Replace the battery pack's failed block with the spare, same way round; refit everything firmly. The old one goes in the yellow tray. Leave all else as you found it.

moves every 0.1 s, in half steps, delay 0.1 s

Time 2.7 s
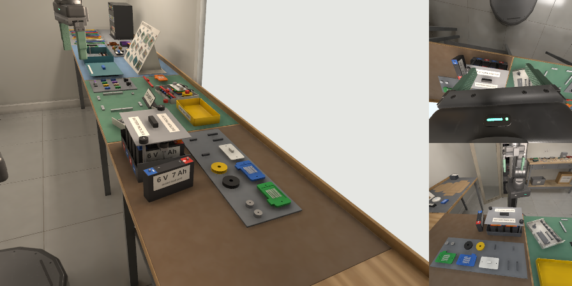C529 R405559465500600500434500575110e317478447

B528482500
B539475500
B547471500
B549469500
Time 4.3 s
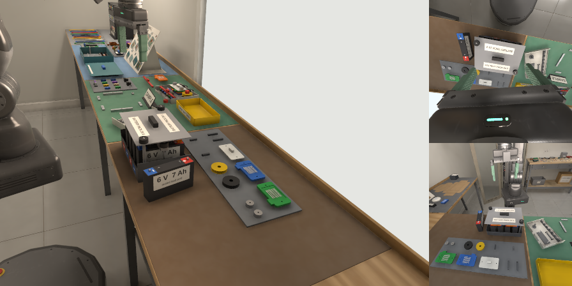C529 R444559471500600500434500575110e356478453

R512518473500558500460
R514528468500576500460
R512536468500584500500
R511540471499588498460
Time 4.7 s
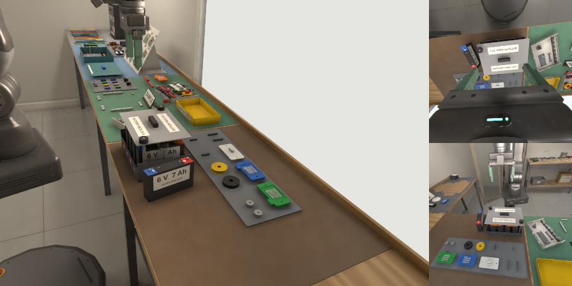C529 R446562467500600500465500593091e358479453

R512538473499588498470
R509534476500588500500
R509532476500590500500
R509534476500590500500
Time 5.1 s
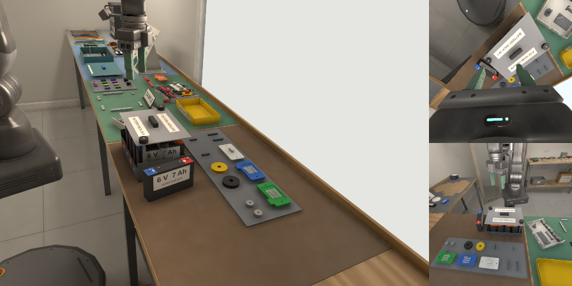C529 R448571461500600500529500596070e362479454

R509534476500588500500
R507532478500588500500
R508532480499590498500
R508532480499590498500
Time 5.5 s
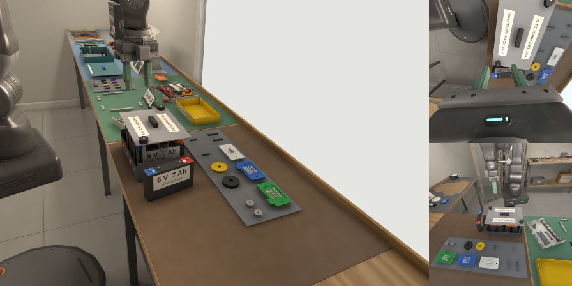C529 R451578455499600500582500558040e367480454

R507534478500588500500
R507534478500588500500
R508536480500590500500
R506538481500590500500
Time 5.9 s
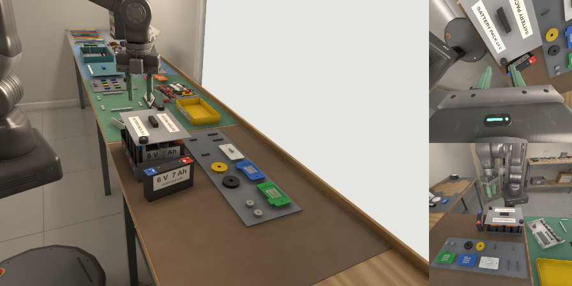C529 R453585451500600500600500496040e372481454

R506540481500590500500
R507542483499588498500
R507546483499588498500
R504552486500586500500
